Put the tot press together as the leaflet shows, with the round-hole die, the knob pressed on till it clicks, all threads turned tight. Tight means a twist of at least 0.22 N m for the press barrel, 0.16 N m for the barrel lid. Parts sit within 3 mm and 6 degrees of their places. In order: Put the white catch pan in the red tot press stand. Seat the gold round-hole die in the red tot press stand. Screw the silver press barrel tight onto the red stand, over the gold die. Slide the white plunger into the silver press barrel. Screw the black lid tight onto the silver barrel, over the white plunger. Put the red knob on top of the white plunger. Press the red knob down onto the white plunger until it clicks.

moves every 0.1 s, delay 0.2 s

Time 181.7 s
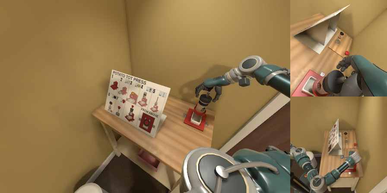C540 R586591358499600500413499550068t515505624i523588625m506589626r490540566l479539560e612550268

hold
Rt500502500i501499500m500498500
Rt500506500i501495500m500495500
R499501500
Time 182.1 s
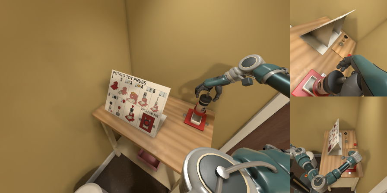C540 R586591358500600500413500548068t515505624i523588625m506588626r490540566l479539560e612550268

Rt500506500i500495500m500495500
R500500500t500505500i500495500m500495500
R500499501t500499500i500495500m500495500
R499499501500502500500t500499500i500495500m500495500
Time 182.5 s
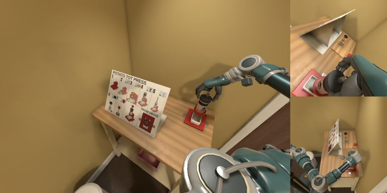C540 R586591358500600500413500549058t515510624i524583625m506583626r490540566l479539560e612550268

R499500501500510500500i500499500m500500499
R500500500500522499500t500508500i499499500m500498499r500500499
R500500499500535499500t500516499i499496500m500496499r500500497l500500498
R500500498501545499500t501520498i499491499m500491498
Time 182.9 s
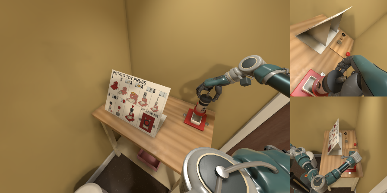C540 R586591358500600500418500557056t515509624i524579626m506580625r490540566l479539560e612550267

R499500498501546500500t501517498r500500497l501500497
R498500498501543500500t501517498i499488498m500489498r500500497l501501497
R498500498501540500500t502516498r500500497
R498500498501538500500r500500497l500500498
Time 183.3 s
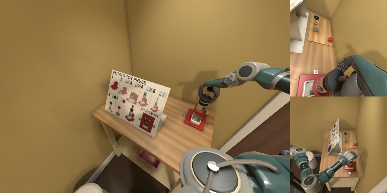C540 R587592358500600499466501594052t514513624i524580626m506580625r490540563l479539557e611537257

R498500497500537500500t503516498r500500497l500500498e481460512
R498500497500537500500e494488513
R498501497500542500500t504516498r500501497l500501498e508515517
R498500497500548499500e507516528
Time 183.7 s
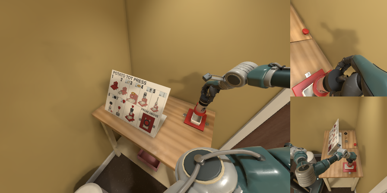C540 R587592358500600500526500596051t514514624i525580625m506580626r490540559l479540554e602516258

R498500498500552499500
R497500498500554499500i498488499r499501499l500501498
R497500499500554499500
R498500499500553499500
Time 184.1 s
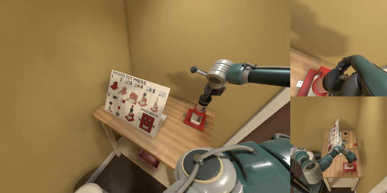C540 R587592357499600500578500563051t516514624i525581625m506580626r491541557l479541552e603519267

R498500499499554499500t501516498r500501499e486506549
R498500499499555499500e481502546
R499500498499555499500e472490542
R499500498499555499500e464480537
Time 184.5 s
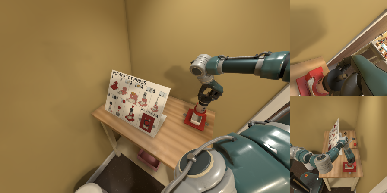C540 R586592357500600501600501491051t516513624i525580626m506580626r490542556l478541551e598520286

R499500498500551499500e460477533
R499500498500545499500e462481528
R499500499500530500500e473489520
hold
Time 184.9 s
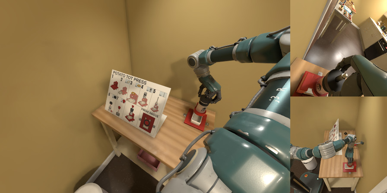C540 R586592357500600500566500425051t516513624i525579626m506579626r490542556l478541551e585512301

R500500498500502500500
hold
Rt500516498i498491499m500492498r500501500
Rt500507499i499496499m500496499
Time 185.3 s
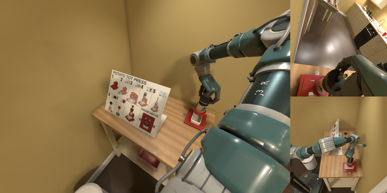C540 R586592358500600501551501414051t516512624i524579626m506579626r490542556l478541551e578509305

Rt500499500i500501500m500501500r500499500e495500505
R500499499r500499500e492497505
R500499499500498500500t500499500i500502500m500502500e492497505
R501500499500490500500t500499500i500502500m500502500e495496501
R501500499499480500500t500496500i500504500m500504500
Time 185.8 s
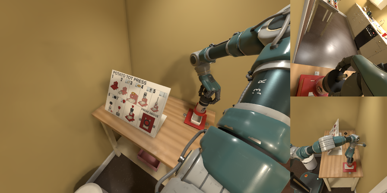C540 R586592358500600500552500414055t516510624i524581626m506581626r490542556l478541551e575507306

R500499499500467501500t500492500i500508500m500508500r500500503l500500503e508495487
R499499499500455501500t499493500r500499504l500499503
R499499498500449501500t499497500i499504500r500499507l501498506
R499499498500448500500t499501500l500499503e516493468
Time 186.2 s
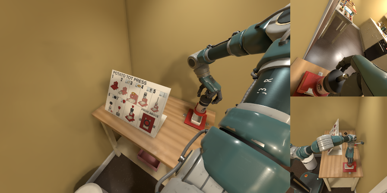C540 R586592358499600500578500438066t516505624i524587626m506586626r490542558l478541552e576505303

R499499499500448501500r500499504
R499499499500448501500r500499503l500500502
R499499499500448500500r500500502
R498500498500449500500r500500502
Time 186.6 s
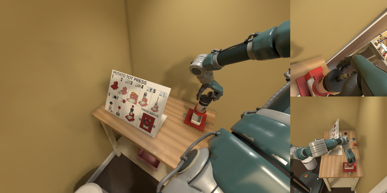C540 R586592358499600500598501518069t515504624i523589626m506589626r490540564l478540556e584500285

R498500499500449501500l500500502
R498499499500448501500
R499499499500452501500
R500499499501459500500
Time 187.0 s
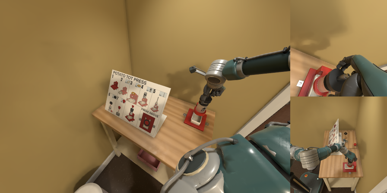C540 R586592358500600499567501575069t515505624i523589626m506589626r490540566l478540559e590502272

R500499501501464500500l501499500e526534478
R499499501500465500500e538558479
R499500500500464500500e536565485
R499500500500463500500
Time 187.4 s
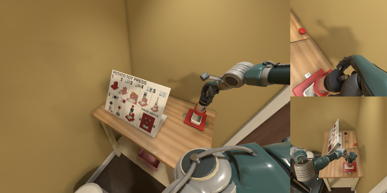C540 R587592358500600500514500599069t515505624i523589626m506589626r490540566l479539559e599510260

R498499500500460499500
R498499501500456499500
R498499501500456499500
R499500500499458500500
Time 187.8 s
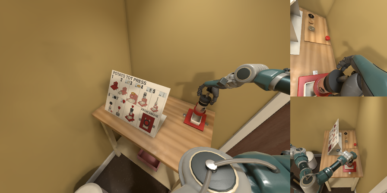C540 R586592358500600500459500591069t515505624i523589626m506589626r490540566l479539559e610535256

R499499500500470500500
R498499500500486500500
hold
hold
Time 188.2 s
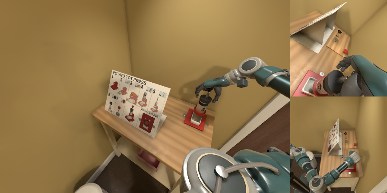C540 R586592358499600500420499560069t515505624i523589626m506589626r490540566l479539559e612549264

hold
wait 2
R499501501
hold
R499501501
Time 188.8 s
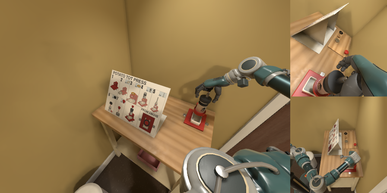C540 R586592358500600500420500560069t515505624i523589626m506589626r490540566l479539559e613549265

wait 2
Rt500503500i500498500m501497500
Rt500505500i500496500m501495500
Rt500505500
Rt500505500i500496500m500495500
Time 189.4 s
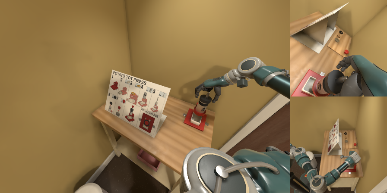C540 R586593358500600500420500560069t515505624i523589626m506589626r490540566l479539559e612549266

R500499500t501500500i500496500m500495500
R500499501500502499500t500499500i500496500m500495500
R499500501500512499500t500499500i500495500m500494500
R499500499500524500500i500495500m500494500
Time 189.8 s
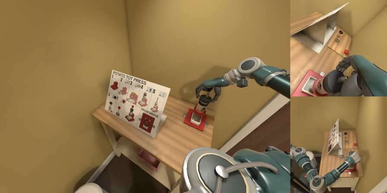C540 R586593358500600500420500560059t515509624i523584626m507582626r490540566l479539559e612549266

R499500498501536500500i500495500m500494500
R499500498501544499500i500495500m500499500
R499500497501543500500t501510500i500496499m499495498r500500499
R499500497501539500500t502524497i499490498m499488496r500500497l500501498
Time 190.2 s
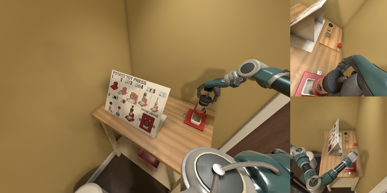C540 R587593359500600500449500586055t515507624i523578626m507577626r490540566l479539559e611538257

R500500498500536500500t503535493i499484497m499481494l501500497
R499500498500536500500t502534493i498482497m499480494r500500497e480459511
R499500497500536499500t502534492i498480496m499478493r500500497l501500498e491484512
R499500497500536499500r500500497l500500498e505510512
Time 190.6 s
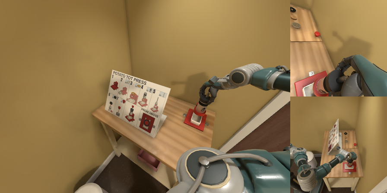C540 R587593358500600500497500600051t515512624i524578625m506578626r490540564l479539558e605522256

R499500497500542499500m500477493r500500497l500500498e508517521
R499500497500549499500r500500497l500500498
R498500497500553499500
R498500497500553499500r500501497l500501498
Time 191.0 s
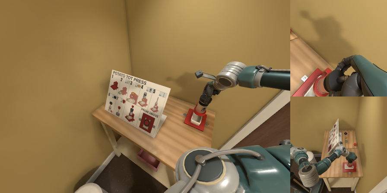C540 R586592358499600500549501587050t515513624i524578625m506579626r491540561l479539555e604520261

R498500497500547499500
R498500497500539499500e490503538
R497500497499535499500r499501499l500501499
R497500497499533499500
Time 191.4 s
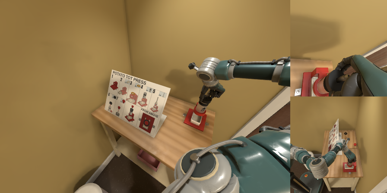C540 R586592358499600501595501532050t515513624i524578626m507579626r491540558l479540553e601519278

R497500497499526499500
R497500497499517499500r500501499l500501499
R497500497499513500500
R499499498500497500500t506532493m498476492r500502499
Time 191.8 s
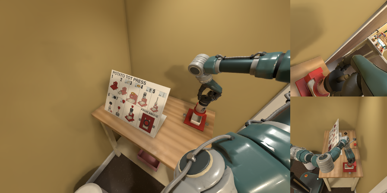C540 R586593358500600501599500488050t512513624i525578626m507580626r490541557l478541552e597522289

hold
Rt507533493
hold
hold
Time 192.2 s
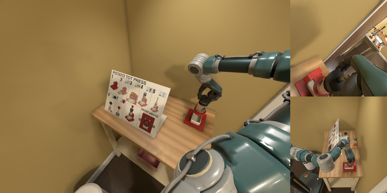C540 R586593358500600501599501486050t515513624i524578626m507579626r490543556l478542551e598522290

R498499499500504499500t504535491i498479495
R498499499500507499500
R498499499499509500500
R498499499499508500500e495499509
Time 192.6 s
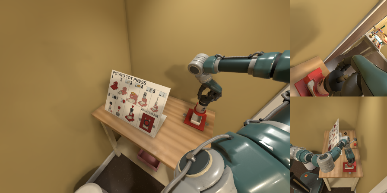C540 R586593358500600502598500482050t514513624i525577625m507579626r490543556l478542551e597522291

Rt507536491m499476492
R497499498500502499500
hold
Rt510536491i496480495
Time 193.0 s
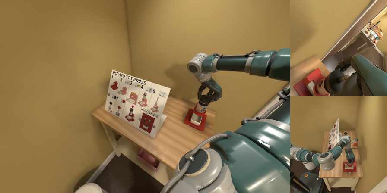C540 R587593358500600501597501476050t512513624i525576625m508579626r490543556l478542551e596521292

hold
R497499499499502500500
R497499499499503500500
R497499498499503499500
R497499498499503499500t511537491
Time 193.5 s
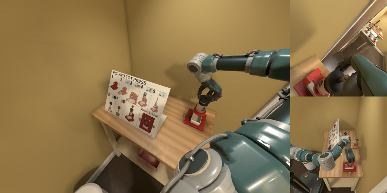C540 R586593358499600501597501474050t512513624i524577625m508579626r490543556l478542551e596522292

hold
Rt513537491m497475492
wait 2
R499499499500500500500
hold
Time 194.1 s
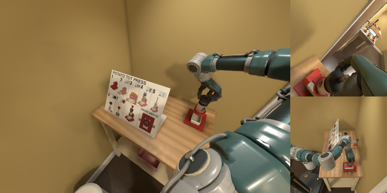C540 R586593358500600501596501473050t512513624i524577625m507579626r490543556l478542551e596522292

Rt514537490
hold
R499500499500500500500
hold
